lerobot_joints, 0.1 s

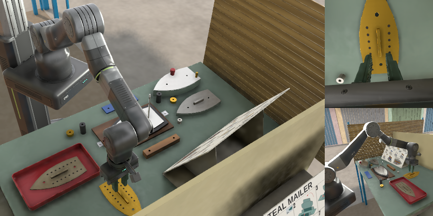R joints 27 61 48 0 71 -6, 638 -363 51, 0 0 -100, -35 -94 0, 24. Torso joints 460. Base. Camera 1009 -903 1036, -30 65 -70, 87 48 7
{"j1.pos": 26.7, "j2.pos": 61.2, "j3.pos": 47.9, "j4.pos": 0.0, "j5.pos": 70.7, "j6.pos": -6.3, "grip.pos": 22, "t1.pos": 460.2, "forward.pos": 0.0, "left.pos": 0.0, "turn_left.pos": 0.0}

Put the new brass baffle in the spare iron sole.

{"j1.pos": 26.7, "j2.pos": 61.7, "j3.pos": 47.5, "j4.pos": 0.1, "j5.pos": 70.5, "j6.pos": -6.5, "grip.pos": 22, "t1.pos": 460.0, "forward.pos": 0.0, "left.pos": 0.0, "turn_left.pos": 0.0}
